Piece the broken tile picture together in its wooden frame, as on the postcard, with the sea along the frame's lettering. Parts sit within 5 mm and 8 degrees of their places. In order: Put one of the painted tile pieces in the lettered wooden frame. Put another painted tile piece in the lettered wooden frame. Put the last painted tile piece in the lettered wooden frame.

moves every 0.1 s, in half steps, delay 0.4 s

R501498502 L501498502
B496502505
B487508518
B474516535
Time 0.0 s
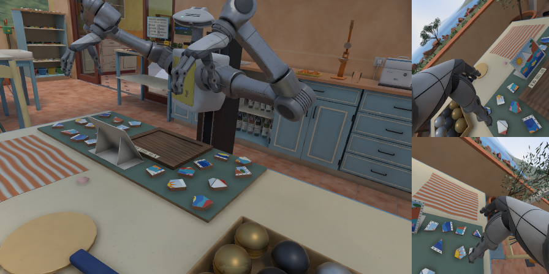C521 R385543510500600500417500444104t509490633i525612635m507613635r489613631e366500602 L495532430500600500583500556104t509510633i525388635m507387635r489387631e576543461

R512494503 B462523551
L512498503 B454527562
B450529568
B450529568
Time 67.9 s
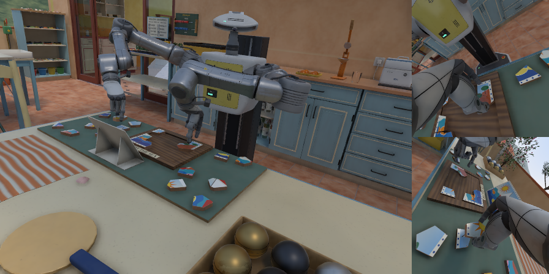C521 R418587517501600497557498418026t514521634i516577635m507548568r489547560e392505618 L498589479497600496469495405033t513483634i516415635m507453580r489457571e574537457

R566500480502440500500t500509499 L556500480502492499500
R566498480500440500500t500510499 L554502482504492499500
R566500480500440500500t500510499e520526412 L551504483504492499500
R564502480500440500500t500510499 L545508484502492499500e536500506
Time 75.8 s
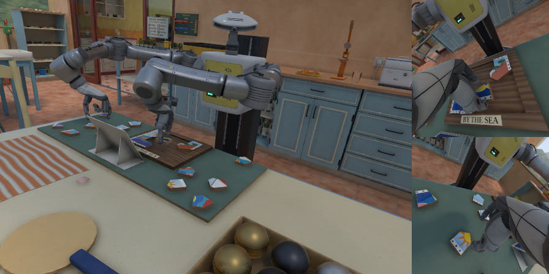C521 R387592523502600499597499525039t512513634i516589635m507547580r489544571e391526593 L465590473499600495475495403022t514478634i516427635m507453571r489455563e539538465

R502506499 L504508501m500501502
R504504499 Lt500495499i501506499r500501502
R504500501500500500500 L502500500m500500502
hold
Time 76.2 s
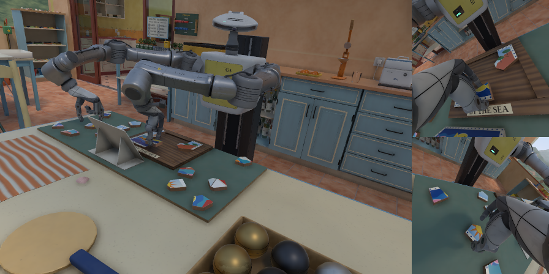C521 R382595525502600500598498522039t512513634i516589635m507547580r489544571e391529592 L460593473498600493473492404022t514478634i516427636m507452570r489455563e536539466

hold
hold
hold
hold
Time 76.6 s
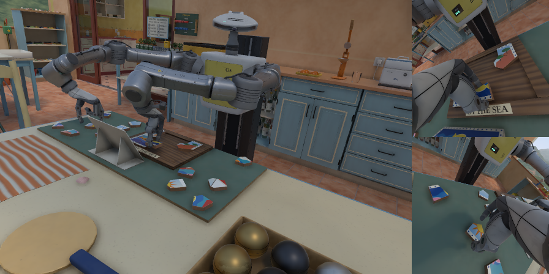C521 R382596524502600500598498521039t512513634i516589635m507547580r489544571e391529592 L460594473497600493473492404022t514478634i516427636m507453573r489456565e536539466

R506498499 L506498499
L507498497
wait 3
R504502499 L502500500500502500500
R504506499 L502504500502504500500
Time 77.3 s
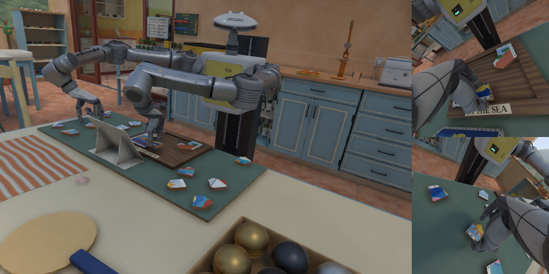C521 R383596524502600500598498521039t512513634i516589635m507547580r489544571e391529592 L461594472497600493473492404022t514478634i516427636m507453573r489456565e536539466

R504510499 L502508500
R504512499 L502510500500502500500
R504512501 L502512500
R504510501 L502512500
R504508501 L502510500
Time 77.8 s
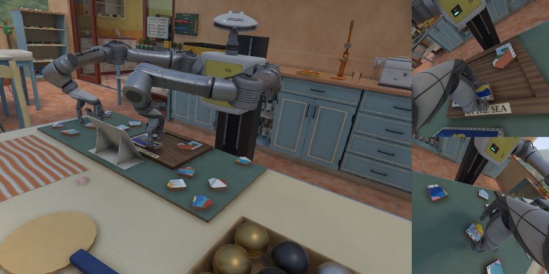C521 R383597524502600500598498521039t512513634i516589635m507547580r489544571e391530592 L460595472497600493471493404022t514478634i516427636m507453573r489456565e536540466

R504504501 L502506500
L500502500
L500500500500502500500
hold
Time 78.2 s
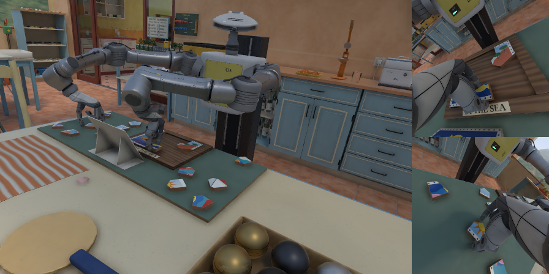C521 R383600524502600500598498521039t512513634i516589635m507547580r489544571e391532592 L460597472497600493471493405022t514478634i516427636m507453573r489456565e535542467

R502498500
hold
hold
L501500502502500500500t500494500i501507499
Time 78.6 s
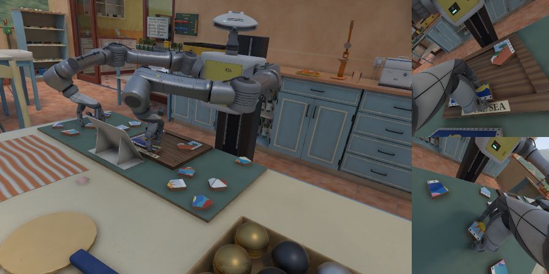C521 R383601524502600500598498521039t512513634i516589635m507547580r489544571e391532592 L460598472497600493470493405022t514478634i516427636m507453573r489456565e535542467

L500500502
L500500502502502500500t500493499
Rt500501500i500498500 Lt500495499i501505499
Rt501504500i500495500 L501500502502500500500t500498500i500502500
Lt500501500i499500500
Ri500495500 Li500499500
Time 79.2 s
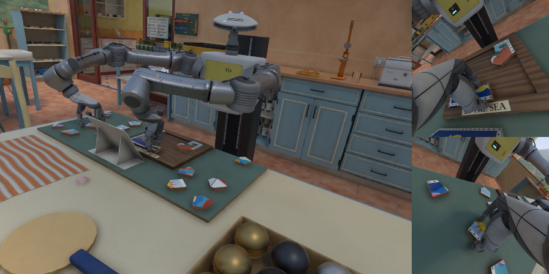C521 R383601524502600500598498521039t512513634i516589635m507547580r489544571e391532592 L460598472497600494470493405022t514478634i516427636m507453573r489456565e534542467

Rt500502500i500495500 Lt500501500
Ri500495500 Lt500502500i501499500
Rt501502500i500495500 Lt499504500i500497500
Rt500499500i500499500 Lt499507500i500493500m500500502r500500502
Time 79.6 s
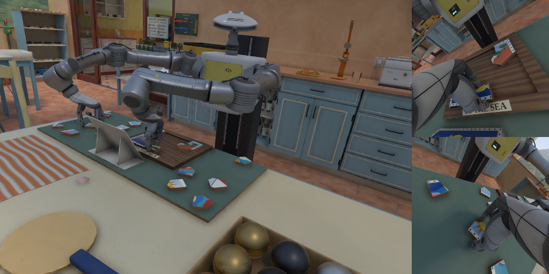C521 R383601524502600500598498521033t513516634i516584635m507547580r489544571e391532592 L459598472497600494470494405023t514479634i516425636m507453573r489456565e534542467

Rt500503500i500496499m500500499r500500499 Lt499507500i500493499m500500504r500501504
Rt500504500m500500497r500500497 Lt499506500i500496499m499500505r500501505
R504496501t500505500i500496500m500500496 Lm499500504
R504484501t500505500r500500497 L504490499r500500502
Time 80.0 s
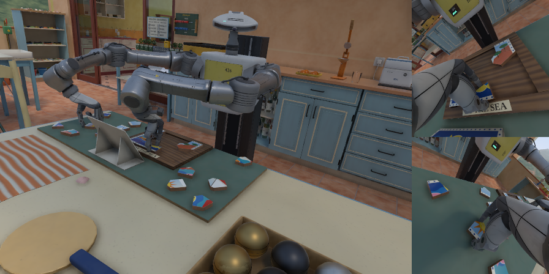C521 R383601524502600500598498521030t513517634i516580636m507547580r489544571e391532592 L459598473497600494470494405026t513480634i517423636m507453573r489456565e534542467

R502472500i500495500m500500497r500501497 L507480497498498500500t500500499m500500502r500500501
R504462501t500506499i500494499e504482491 L509472498498496500500t501497500r500500501
R508460502502506500500t500506499i501494499m500501498 L512472501500494500500t500501500i500495500
R517462498501520502500 L525472500502486500500i500494500
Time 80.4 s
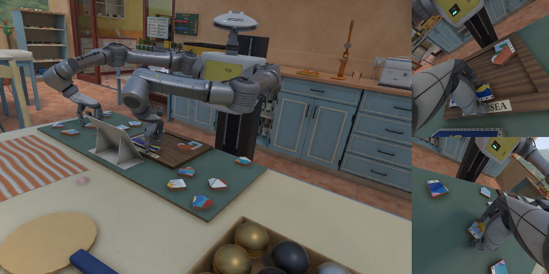C521 R383600524502600500598498521030t513517634i516579636m507547576r489544568e391531592 L459598472497600494470494405036t512487634i517417635m506453579r489457570e534542467

R530464495500534502500 L538474496502480500500e544484479
R551468491500546502500 L555480494502478500500t500499500
R573472488500554502500e492468552 L565484494502478500500t500499500
R588482483500558500500e496468554 L571490494502476499500
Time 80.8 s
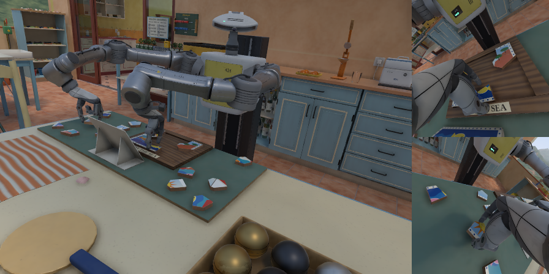C521 R384593524502600501598498518029t513518634i516579636m507547574r489545565e391527594 L461593472498600494473493404036t513486634i517415635m506453580r489457571e538539465

R595490481498558500500e497470547 L572496492502476499500
R594494483498556500500e500472535 L572498492504476499500
R590496484498552501500e504468528 L571500494504476501500
R584496484498548501500 L571498494504476501500
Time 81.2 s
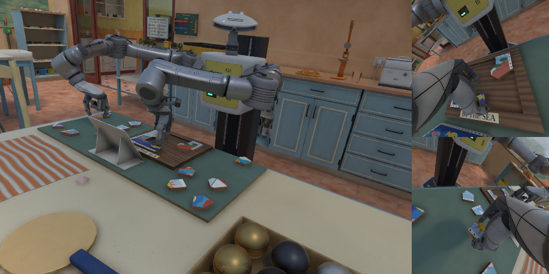C521 R397588521500600501598500479029t513518634i517579636m507548574r489545565e389520605 L474589471499600494491494401038t512487634i517412635m506453580r489457571e554537460

R577496485498544500500 L571498494502476500500
R571498486498542500500 L570498491502478499500
R567500487498538500500 L571500494504478499500
R562498490500534500500e516458483 L571500494504476501500
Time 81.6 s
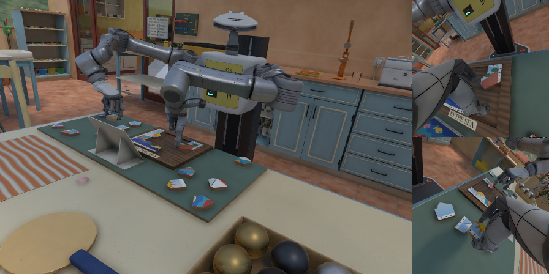C521 R415587517498600501583502445029t513518634i517579636m507548574r489545565e390512611 L488589469500600496509496400038t512487634i517412635m506453580r489457571e573536458

R556498490500530500500e519454478 L571500494502476500500
R551498491498528501500e518462477 L571498494502476500500
R549498493498528501500e516470477 L569498493502478500500
R547498492500528500500e512482476 L569498493504478501500
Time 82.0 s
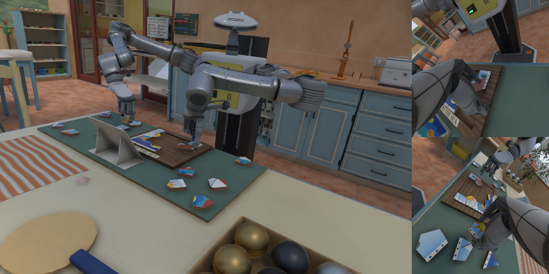C521 R428587514499600502565503424029t513518634i517579636m507548574r489545565e392505611 L503589468500600497525497403038t512487634i517412635m506453580r489457571e591535459

R547498492500526500500e506498475 L569498493504478501500
R547500492500526500500e497516477 L569500493502476500500
R547500492500526500500e494526474 L569500495502476499500
R551502491500530500500e494532466 L569502495502476500500
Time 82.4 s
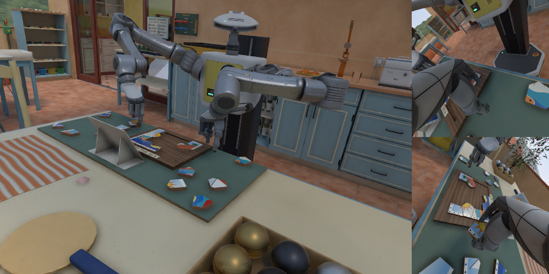C521 R438587512499600503548503413029t513518634i517579636m507548574r489545565e396498606 L517589466500600499541499409038t512487634i517412635m506453580r489457571e608532463

R556502490498536500500e498532456 L567504495502478500500
R560504489498540500500 L559508495502478500500
R562506490500542500500 L548512497502478500500
R558510489502546500500 L533516497502478500500
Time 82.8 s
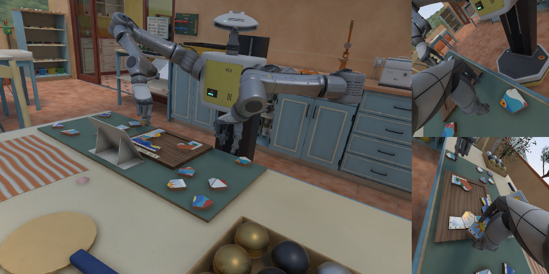C521 R447587511498600504534504406029t513518634i517579636m507548574r489545565e395501601 L530589465500600500554500416038t512487634i517412635m506453580r489457571e624528471

R554512490502548500500 L521516499502480500500
R541514493500546500500 L510516502500488500500
R525516498500542500500 L503514503500494500500
R512516501500530500500e520508459 L500510502
